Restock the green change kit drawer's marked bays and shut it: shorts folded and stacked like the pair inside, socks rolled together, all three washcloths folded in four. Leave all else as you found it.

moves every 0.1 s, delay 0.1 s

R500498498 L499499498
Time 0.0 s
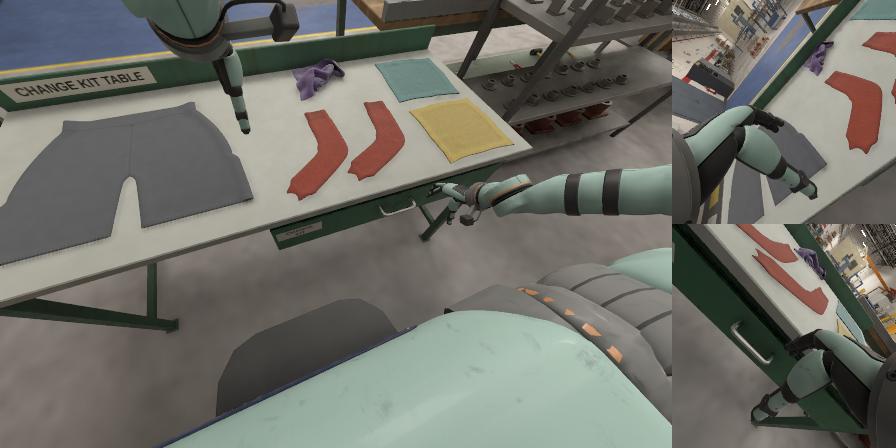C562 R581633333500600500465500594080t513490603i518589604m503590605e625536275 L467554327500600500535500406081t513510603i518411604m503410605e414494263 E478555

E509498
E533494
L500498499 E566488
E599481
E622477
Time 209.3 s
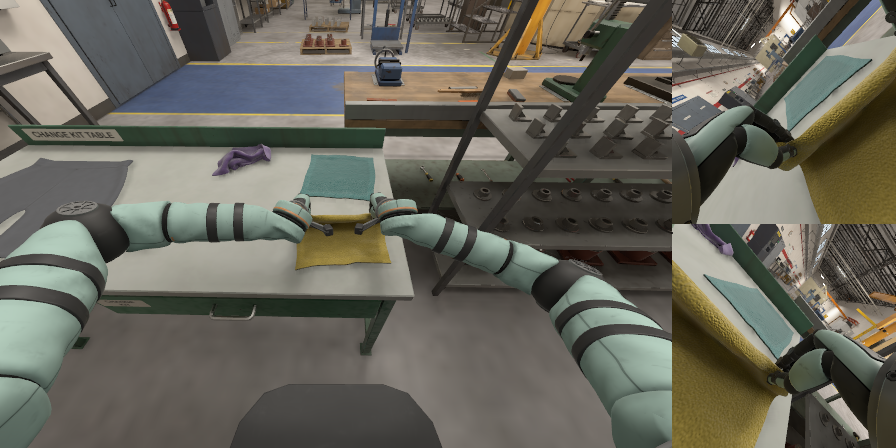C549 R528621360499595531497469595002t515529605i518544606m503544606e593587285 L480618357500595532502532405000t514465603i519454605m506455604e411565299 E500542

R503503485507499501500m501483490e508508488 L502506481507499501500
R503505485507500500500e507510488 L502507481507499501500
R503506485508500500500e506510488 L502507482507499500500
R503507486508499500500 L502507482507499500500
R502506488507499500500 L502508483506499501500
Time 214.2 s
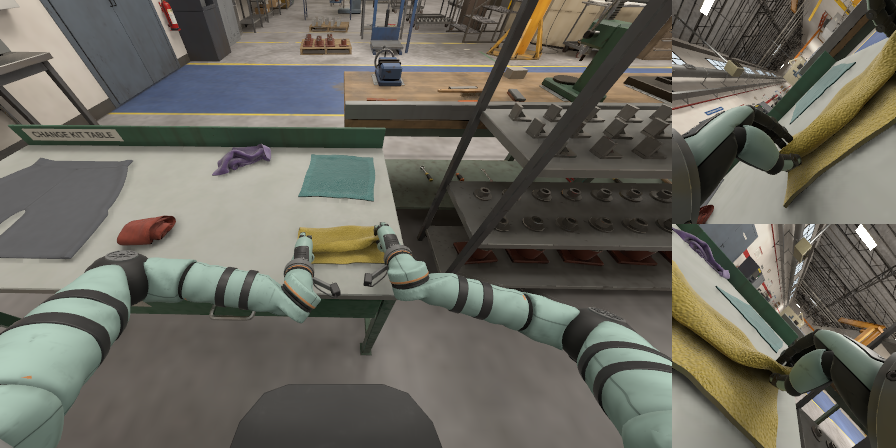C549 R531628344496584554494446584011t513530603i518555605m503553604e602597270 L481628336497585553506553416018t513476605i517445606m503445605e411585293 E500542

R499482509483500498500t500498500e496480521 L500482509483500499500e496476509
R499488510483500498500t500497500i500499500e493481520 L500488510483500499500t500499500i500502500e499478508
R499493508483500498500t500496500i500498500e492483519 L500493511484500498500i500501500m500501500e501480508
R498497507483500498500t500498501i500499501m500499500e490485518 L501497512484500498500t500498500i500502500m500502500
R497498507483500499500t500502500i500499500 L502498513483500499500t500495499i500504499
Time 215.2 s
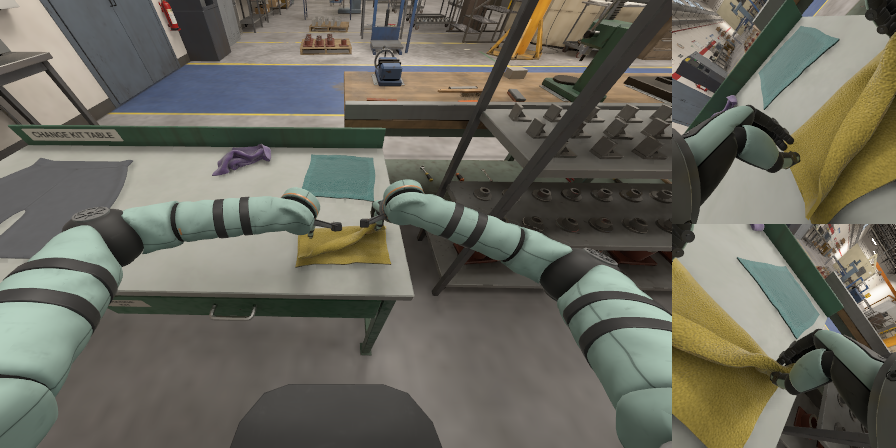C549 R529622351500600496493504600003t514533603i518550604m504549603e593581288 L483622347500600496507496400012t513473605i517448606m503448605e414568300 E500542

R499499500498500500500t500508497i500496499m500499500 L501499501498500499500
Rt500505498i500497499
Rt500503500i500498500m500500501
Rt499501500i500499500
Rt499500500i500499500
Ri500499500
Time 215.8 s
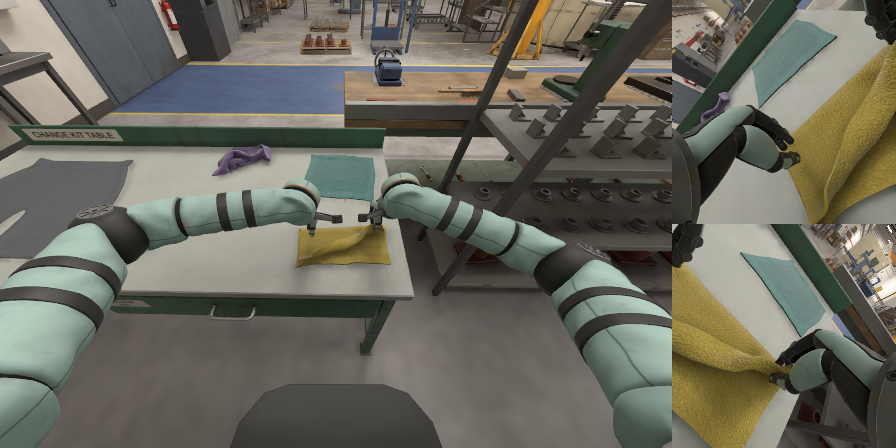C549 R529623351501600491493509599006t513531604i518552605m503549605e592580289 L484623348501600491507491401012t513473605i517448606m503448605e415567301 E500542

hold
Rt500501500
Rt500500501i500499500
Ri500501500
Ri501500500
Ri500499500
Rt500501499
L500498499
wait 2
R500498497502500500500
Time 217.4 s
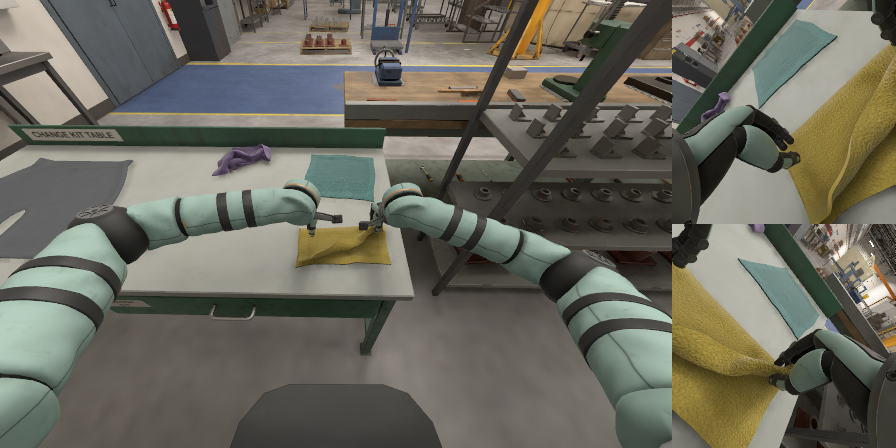C549 R529623350500600502493498600008t513530604i518552605m503549605e595582286 L484623348501600491507491401012t513473605i517448606m503448605e416567301 E500542

R501503489515500501500
R501504489515500501500t500501500
R501505489515500501500
R501506489515500501500
R501507489515500502500e506513484
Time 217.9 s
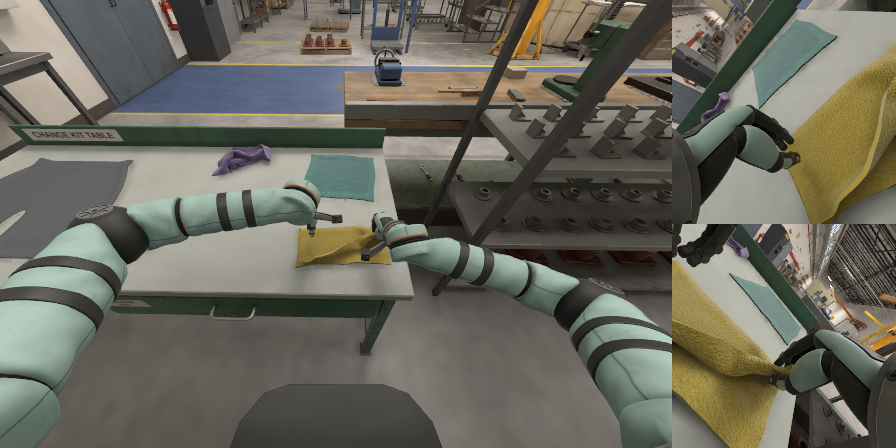C549 R530625345499596529493470595007t513530604i518552605m503549605e600591277 L484623348501600491507491401012t513473605i517448606m503448605e415567301 E500542

R501508489515500502500
R501508490514500501500
R501507491512500501500
R501505494508500501500
R500503496505500500500
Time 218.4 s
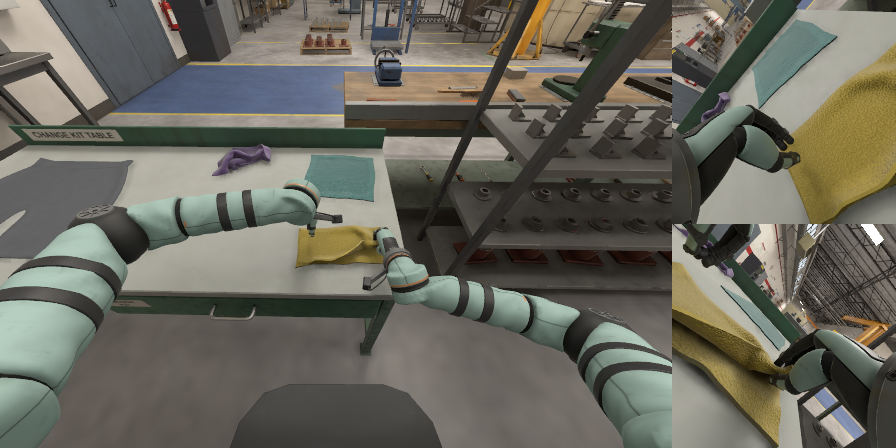C549 R530630341496584553494446584007t513530604i518552605m503549605e602598268 L484623348501600491507491401012t513473605i517448606m503448605e415567301 E500542

hold
hold
hold
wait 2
R500497499
R500496499t500497500i500502500m500503500
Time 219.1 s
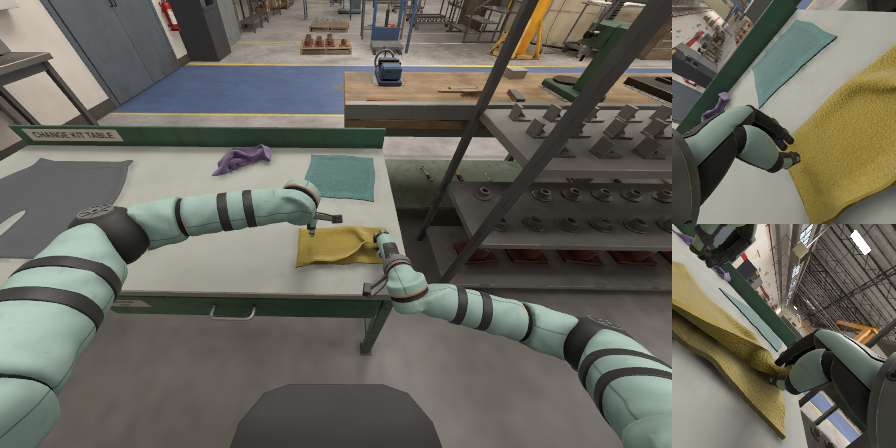C549 R530631340496582557494443582007t513530604i518552605m503549605e602600266 L484623348501600491507491401012t513473605i517448606m503448605e416567301 E500542

R500496499t500491500i500507500m500509500
R500496499t500487500i500510500m500513500
Rt500489500m500511500
hold
hold
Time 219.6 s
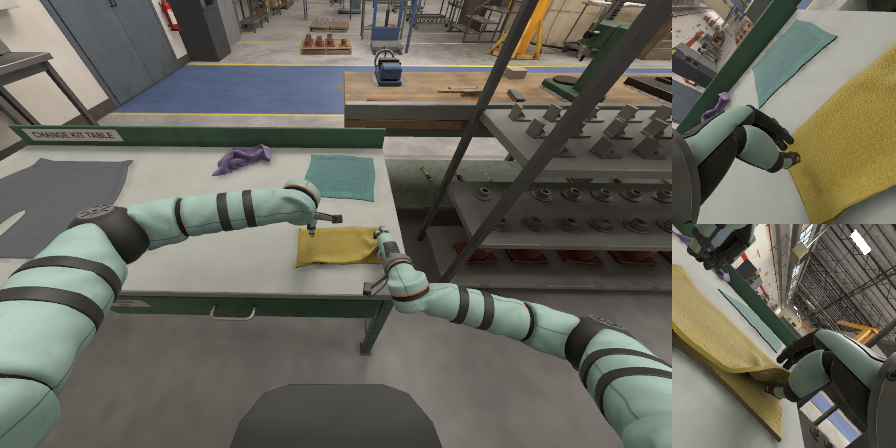C549 R530629340496582557494443582030t513518604i518561605m503561605e602599267 L484623348501600491507491401012t513473605i517448606m503448605e415567301 E500542

hold
hold
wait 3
R500498496
R500498493
R500497488
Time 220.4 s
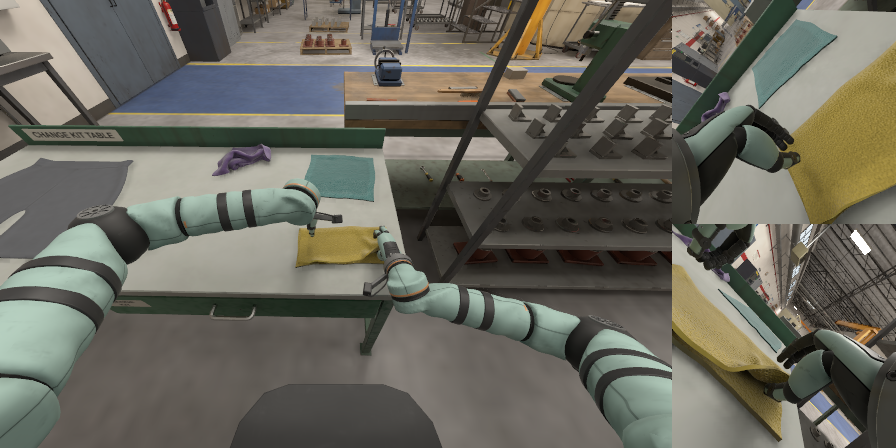C549 R530629339496582557494443582033t512516604i518562605m503562605e602600266 L484623348501600491507491401012t513473605i517448606m503448605e416567301 E500542

R501496483e504501495
R501494484
R500492488499500500500m500499500
R500487495494500499500
R500481500489500499500t500501500i500499500
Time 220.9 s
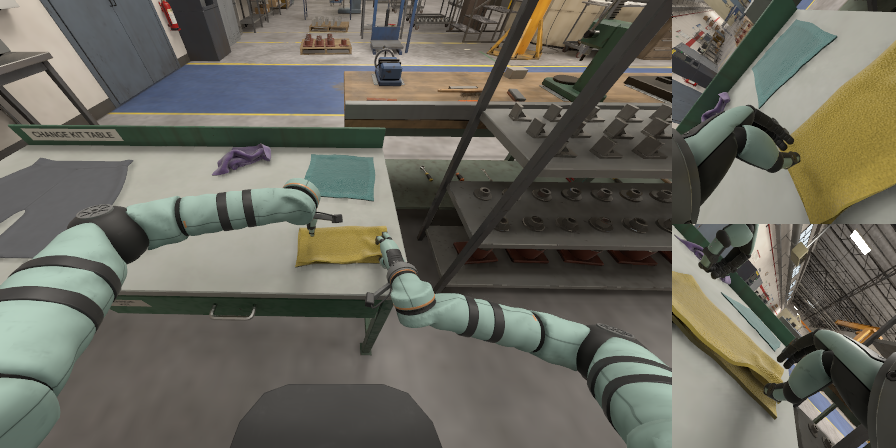C549 R531627332496582556494443582033t512516604i518562605m503562605e604600263 L484622348501600491507491401012t513473605i517448606m503448605e415567301 E500542

R499478502487500499500t501505499i500497499
R499478504486500499500t500502500i500497500m500499500e496485519
R499484505485500499500t500506499i500496499m500498500
R499491506486500498500t501515497i500490498m500495499
R499496509486500498500t500502500i500498500m500496500
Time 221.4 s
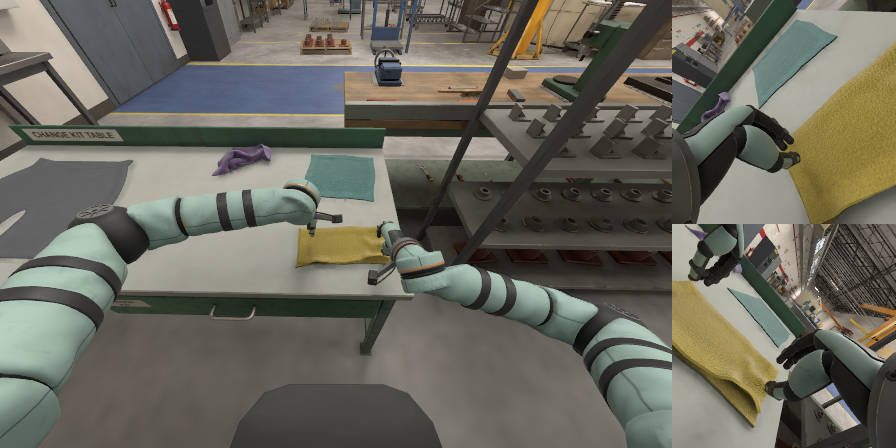C549 R531618334497594534494465594028t513520604i518559605m503561605e603594271 L484623348501600491507491401012t513473605i517448606m503448605e416567301 E500542

R498498513486500499500t501505499i500496500
R497499517485500499500t499495502i500502501m500500501
R496499520486500499500t500499501i500499500m500498500
R496500519488500499500t500507498i500495499m500497499
R497500517489500499500t500500501i500500501m500498500
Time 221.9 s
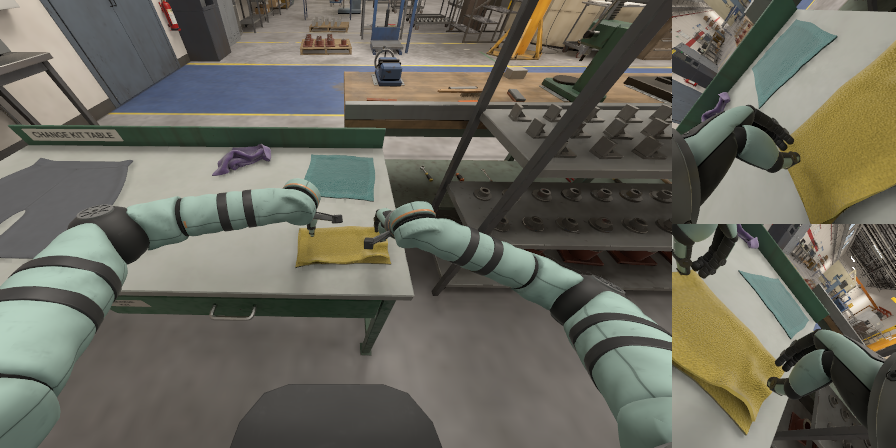C549 R530618341500600508493492599019t513524604i518555605m503557605e597588281 L484623348501600491507491401012t513473605i517448606m503448605e415567301 E500542

R498499513492500499500t500502500i499500500
R498499507496500500500t501513496i499492498m500495499
R500499502t500499500i500500501m500499500
Rt501510497i500493498m500497499
R500498499t499492502i501504501m500500501
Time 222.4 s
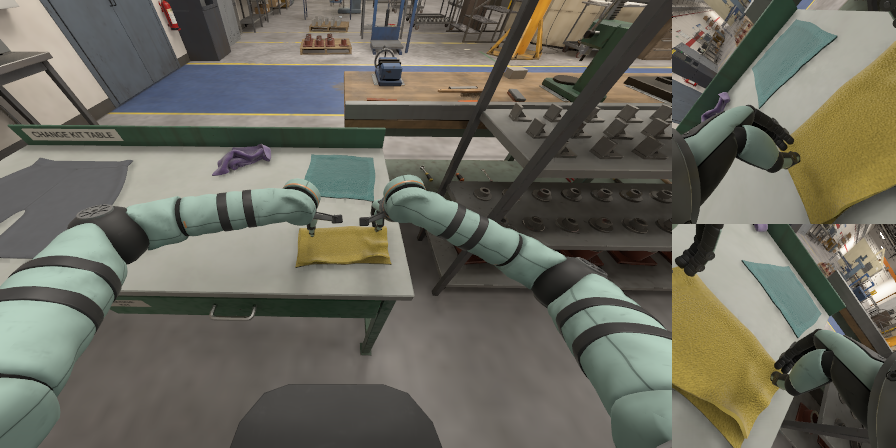C549 R529619347500600494493506600004t513534602i517549604m504552604e593585286 L484623348501600491507491401012t513473605i517448606m503448605e416567301 E500542

hold
Rt499492502 L499498499t500501500i500499500m500499500
L495494500
L491489500501501501500t500502500i500497500m500498500
L483481501503503501500t500503500m500497500
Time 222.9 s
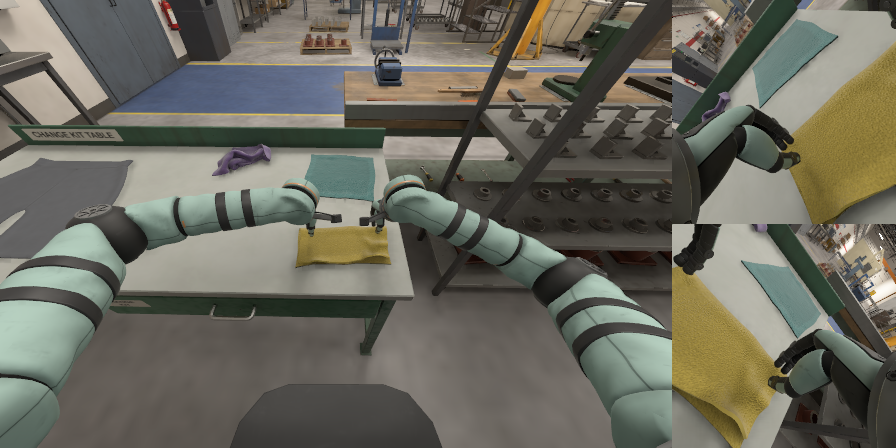C549 R529619347500600495493505600013t512526604i518552605m503552605e593585286 L483621348501600492507492401014t512474605i517448606m503447605e414566300 E500542

Rm500501500 L473473503503503500500t500502500m500498500
R498498499500499500500 L465469503503504500500t500505500i500495500m500495500
R495498499500496500500t500498500i500502500m500502500 L460469502504504500500t500502500i500498500m500498500
R491497498501493500500 L457475501504503500500t500506500i500494500m500494500
R488497497501490500500t500497500i500503500m500503500 L455480500504502500500t500502500i500499500m500499500
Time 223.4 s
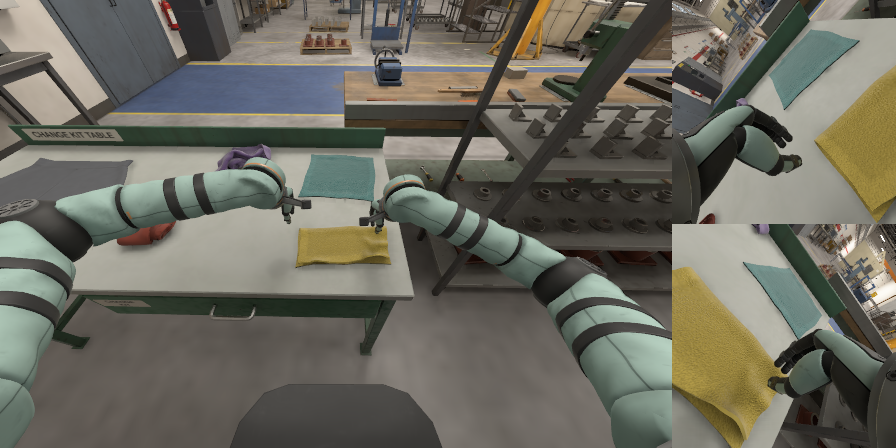C549 R528619347500600495489505599016t512525604i518553605m503554605e592585286 L465607351501600499500499400023t512478605i517443606m503443605e396558292 E500542

R485497497501487500500m500502500 L454483499504501501500t500504500i500496500m500496500
R483497497501485501500t500497500i500503500m500503500 L452485499503501501500t500501500i500499500m500499500
R483497497501484501500 L451487499503500500500t500503500i500496500m500496500
R484498497501485501500t500497500i500503500m500503500 L450490498503500500500i500499500m500499500
R484498497501485501500 L453492498503500500500t501503500i500497500m500497500
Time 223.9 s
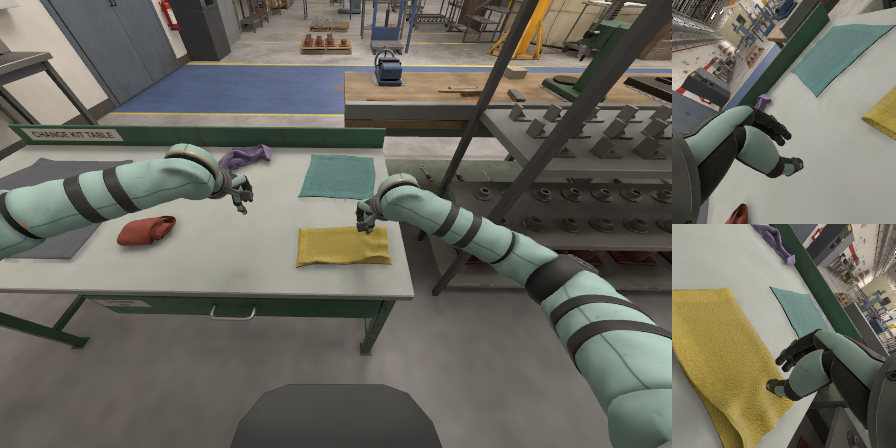C549 R520618347501600497466503594022t512522604i518557605m503557605e590585287 L441600352500600505498505400030t512482605i517439606m503439605e382552280 E500542

R483498497501484501500t501497500i500503500m500503500 L460494499
R483498497501484500500t501497500 L472497499501500500500m500499500
R485498498501485500500t500497500i500503500m500503500 L483498499t500501500
R485499497501485501500t500497500i500503500 L493498499501500501500
R485499497501485501500t500497500m500503500 L499498499
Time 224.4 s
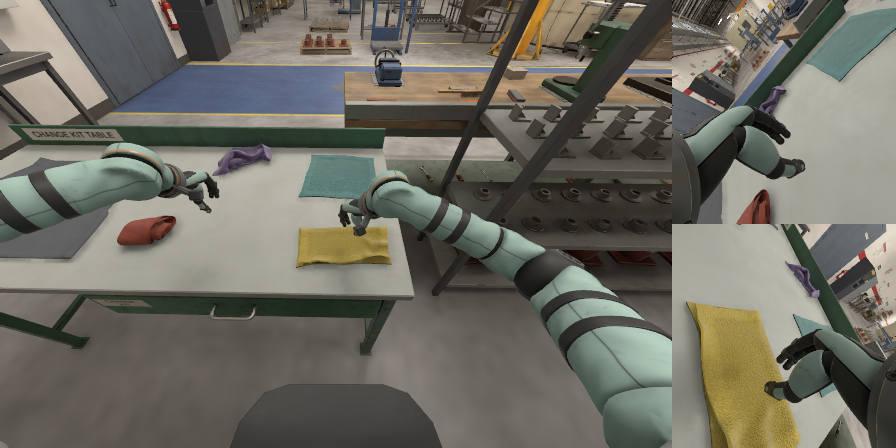C549 R510618346501600499439502580030t513518604i518561605m503561605e587585290 L422598352501600508498508400035t513484605i517436606m503437605e374548268 E500542

R484498497501485501500i500502500
R484498497500485501500
R483500497500486501500
R481501496500486501500
R481502496500486501500
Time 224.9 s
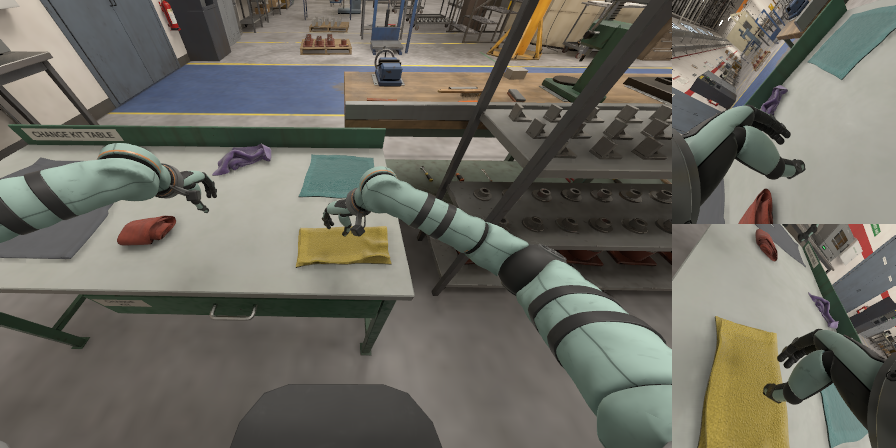C549 R501618345500600500419500559035t513516604i518563605m503564605e581584292 L421598352500600509498509400036t513485605i517436606m503437605e373548267 E500542

R481503496500486501500
R481505496501487501500
R481505497501487501500
R482506497500486501500
R484507496500486501500
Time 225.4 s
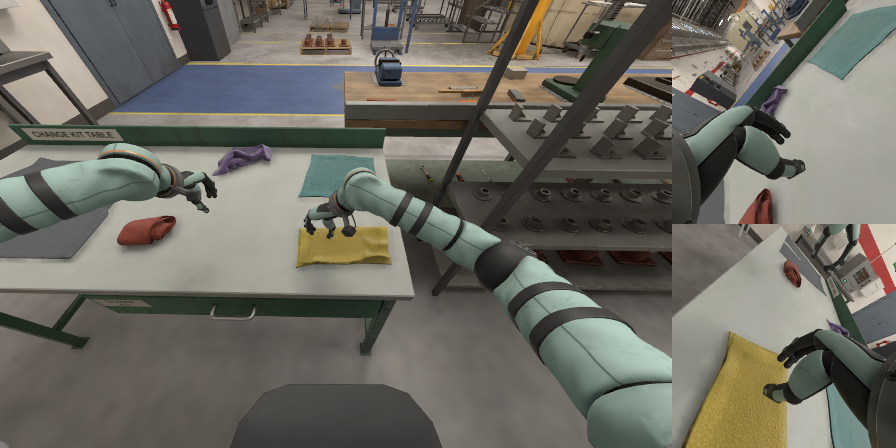C549 R489621344499600500407499536035t513515604i518564605m503564605e571585295 L422598352500600509498509400036t513485605i517436606m503437605e373548267 E500542

R487508497501487501500
R489508498501487501500
R492508498500486501500
R495509498500487501500
R499511498501492501500
